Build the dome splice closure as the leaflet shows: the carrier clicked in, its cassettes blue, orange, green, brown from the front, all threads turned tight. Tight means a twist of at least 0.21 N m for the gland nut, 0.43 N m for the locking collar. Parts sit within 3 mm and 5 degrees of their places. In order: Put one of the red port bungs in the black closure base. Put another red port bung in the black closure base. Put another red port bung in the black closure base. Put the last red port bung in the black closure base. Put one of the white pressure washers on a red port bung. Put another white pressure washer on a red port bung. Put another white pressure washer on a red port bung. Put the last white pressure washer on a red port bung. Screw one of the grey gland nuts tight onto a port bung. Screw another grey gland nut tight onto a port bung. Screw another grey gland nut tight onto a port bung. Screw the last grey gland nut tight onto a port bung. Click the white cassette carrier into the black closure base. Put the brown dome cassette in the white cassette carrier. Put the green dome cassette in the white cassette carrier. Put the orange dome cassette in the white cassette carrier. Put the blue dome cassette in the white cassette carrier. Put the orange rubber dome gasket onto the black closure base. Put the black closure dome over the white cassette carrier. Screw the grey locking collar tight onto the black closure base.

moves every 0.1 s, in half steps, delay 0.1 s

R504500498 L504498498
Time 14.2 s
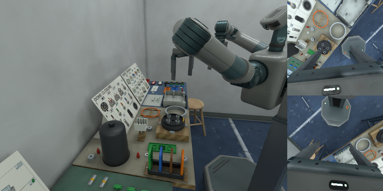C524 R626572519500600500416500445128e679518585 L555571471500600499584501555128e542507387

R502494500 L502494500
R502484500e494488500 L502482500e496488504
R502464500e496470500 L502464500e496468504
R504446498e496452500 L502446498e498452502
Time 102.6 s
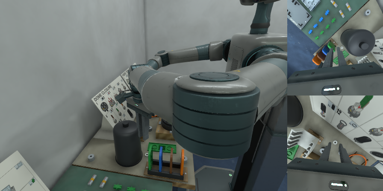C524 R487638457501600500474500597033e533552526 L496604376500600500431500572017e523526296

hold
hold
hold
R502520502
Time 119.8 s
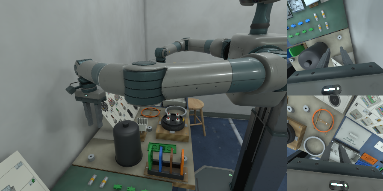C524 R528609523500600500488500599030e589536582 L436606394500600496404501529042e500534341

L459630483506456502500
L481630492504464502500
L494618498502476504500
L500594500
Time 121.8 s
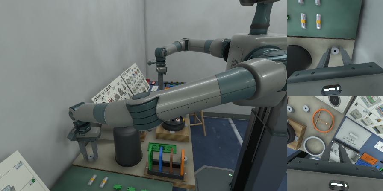C524 R528609523500600500488500599030e589536582 L428647391500600500400500502042e500556350

L504498500
L504498500500500500476
hold
hold
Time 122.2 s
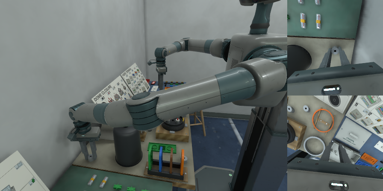C524 R528610523500600500488500599030e589536582 L428647391500600500400500502030e500556350

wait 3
L502472498
L502442498
L502400498
L504374498500498500500
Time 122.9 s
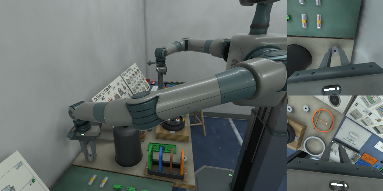C524 R528610523500600500488500599030e589536582 L428644391500600500400500502029e500555349

L506358498500486500500
L514356503500472498500
Re496504498 L531362512500460498500e500422478
L554372524500452498500
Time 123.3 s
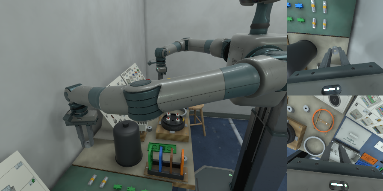C524 R528610523500600500488500599030e589536582 L429622391499600500400499495029e499543344

L580388534500450498500
L601406544500448498500
L614428551500448498500
L624446558500446498500
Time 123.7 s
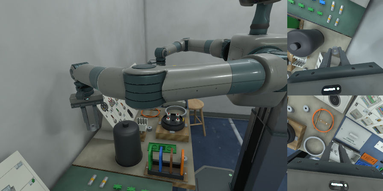C524 R528610523500600500488500599030e589536582 L439603396499600500405499468029e501531337

L630462560502446498500
L632474562502448498500
L634484562502448498500
L635490565500448496500
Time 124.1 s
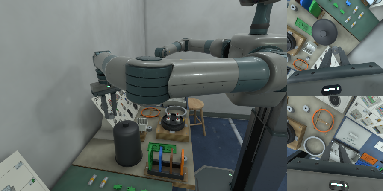C524 R528610523500600500488500599030e589536582 L460595406498600500420499440029e503526332

L635496565500446496500
L635502565500446496500e489492535
L633508564500446498500e489488537
L635514565500448498500
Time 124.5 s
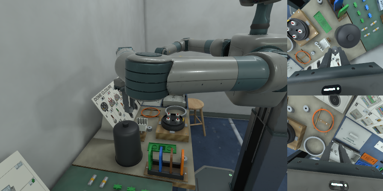C524 R528610523500600500488500599030e589536582 L481594417499600500442499419029e502524334

L636518563502448498500
L634522562502448498500
L632526560502448498500
L632530562500448498500
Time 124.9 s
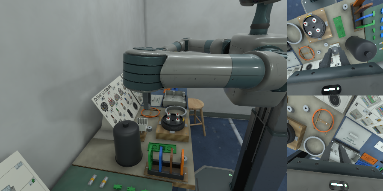C524 R528610523500600500488500599030e589536582 L503597427499600500469500405029e500522343

L630536560500448498500
L628540560500446498500
L626548558500446498500
L622554556502448498500
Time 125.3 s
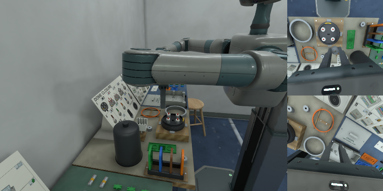C524 R528610523500600500488500599030e589536582 L525602438499600500499500400029e497525359

L607562548502452500500
L587564539502458500500e505550591
L556562524500468500500e505546561
L531552510500478498500
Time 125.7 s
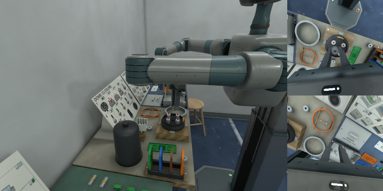C524 R528610523500600500488500599030e589536582 L543612447499600500527500404029e497532378

L512534501
hold
L500504498
hold
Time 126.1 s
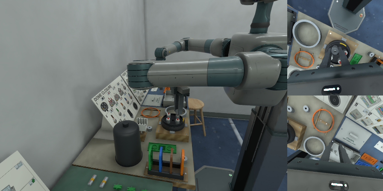C524 R528610523500600500488500599030e588536582 L547620448500600500536500407029e498538382

hold
L502504498
L500510496502498502500
L500516496
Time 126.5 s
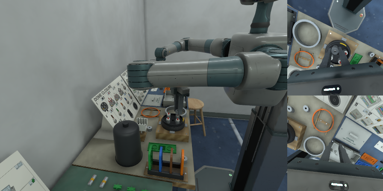C524 R528610523500600500488500599030e589536582 L547620449500600500536500407029e498538382

L502518496
L502518498
L502514498
L500508500
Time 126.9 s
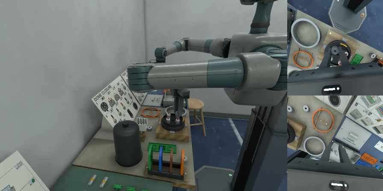C524 R528610523500600500488500599030e588536582 L547623448500600500537500407029e498541382

hold
L498504498
hold
L498504496
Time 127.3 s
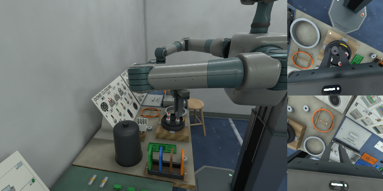C524 R528609523500600500488500599030e588536582 L547624448499600500537500407029e498541382

L500504494
hold
L502504494
L504504496
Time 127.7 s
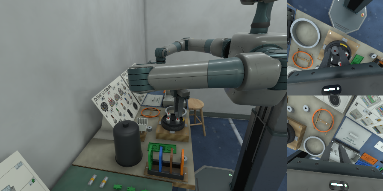C524 R528610523500600500488500599030e588536582 L547624448500600501537501407029e498541381

L504504498
L504504500
L502504500
L500504502
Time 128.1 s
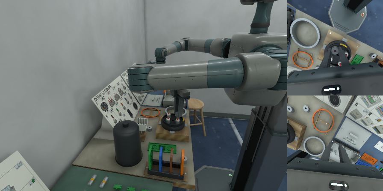C524 R528610523500600500488500599030e588536582 L547624448499600500537500407029e498541382

L498504500
L498506498
L500506498
hold
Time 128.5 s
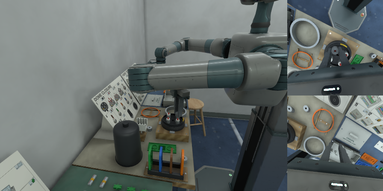C524 R528609523500600500488500599030e588536582 L547624448500600500537500407029e498541382

hold
L500504498
L500502498
L498502500
hold
L496502500
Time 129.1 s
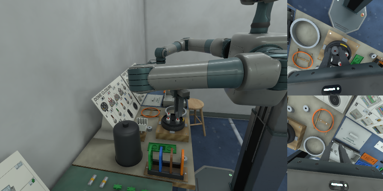C524 R528610523500600500488500599030e588536582 L547624448500600500537500407029e498541382

L496502498
L498502494
hold
L504500494
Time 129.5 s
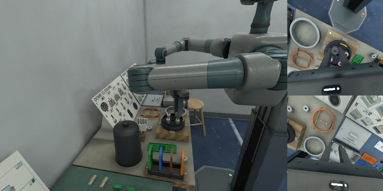C524 R528610523500600500488500599030e588536582 L546624448500600500537500407029e498541381

L506500494
L508500497
L508498501
L506498504
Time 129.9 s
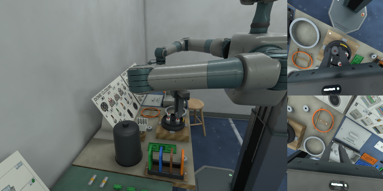C524 R528610523500600500488500599030e588536582 L547624448499600500537501407029e498542381

L502498506
L500498504
L498500502
L498500500
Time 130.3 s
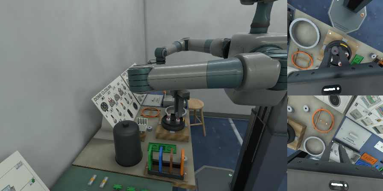C524 R528610523500600500488500599030e588536582 L547624448499600500537500407029e498542382

L500502498
hold
hold
hold
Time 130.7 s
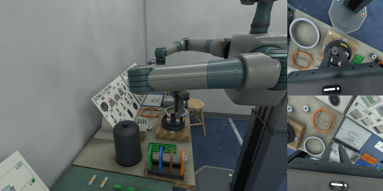C524 R528610523500600500488500599030e589536582 L547625448500600500537500407029e498542381

hold
L502502498
L502504498500508500500
L502504498500546500500e500488504
L502502498500588500500
L502502498500622500500
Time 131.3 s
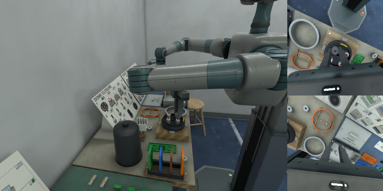C524 R528610523500600500488500599030e589536582 L547625448500600500531500405029e498542382

L502502498500634500500e500470506
L502502498500638500500
L502502498500640500500
L502502498500640500500e501470508
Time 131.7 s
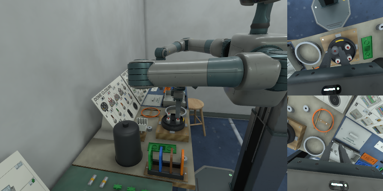C524 R528610523500600500488500599030e589536582 L547625448500600500451500413029e498536383

L502502498500640500500
L502502498500640500500
L502502498500640500500
L500502498500640500500e502474506
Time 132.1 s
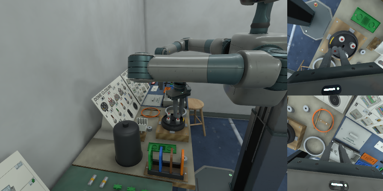C524 R528610523500600500488500599030e588536582 L547625448500600500406500465029e498532384

L500502498500640500500
L500502498500640500500e503470510
L500502498500638500500
L500502498500638500500
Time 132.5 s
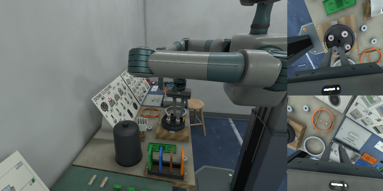C524 R528610523500600500488500599030e589536582 L547625448501600500410501543029e499527386

L500502498500638500500e505480512
L500502498500640500500
L500502498500640500500e505474512
L500502498502640500500
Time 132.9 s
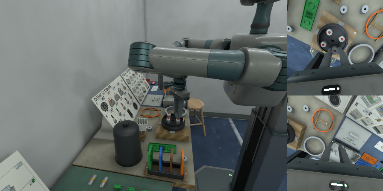C524 R528610523500600500488500599030e588536582 L547625448501600499468501595029e499523388

L500502498502640500500
L500502498500640500500e503478508
L500502498500640500500
L500502498500638500500e505476510
